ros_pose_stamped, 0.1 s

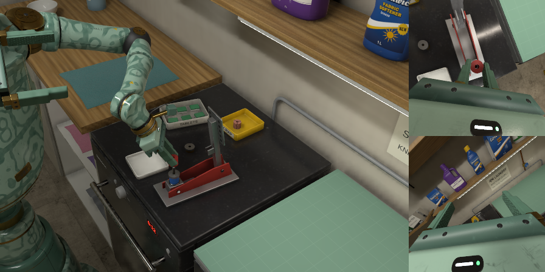R 427 -109 608, 73 68 -8, 62 -70 -37, 110. L 480 217 142, 48 19 -86, 35 -94 -1, 26. Base. Camera 878 -618 973, -26 73 -63, 94 35 1
right_pose: {position: {x: 0.4267, y: -0.1089, z: 0.6079}, orientation: {x: -0.721, y: -0.137, z: -0.573, w: 0.365}}
right_gripper: {position: 0.1100}
left_pose: {position: {x: 0.4805, y: 0.2167, z: 0.1421}, orientation: {x: -0.948, y: -0.169, z: -0.264, w: 0.054}}
left_gripper: {position: 0.0261}
base: {forward: 0.0000, left: 0.0000, turn_left: 0.000}

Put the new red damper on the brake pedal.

right_pose: {position: {x: 0.4265, y: -0.1089, z: 0.6079}, orientation: {x: -0.721, y: -0.137, z: -0.573, w: 0.365}}
left_pose: {position: {x: 0.4809, y: 0.2167, z: 0.1347}, orientation: {x: -0.948, y: -0.169, z: -0.264, w: 0.054}}
left_gripper: {position: 0.0000}
base: {forward: 0.0000, left: 0.0001, turn_left: 0.000}
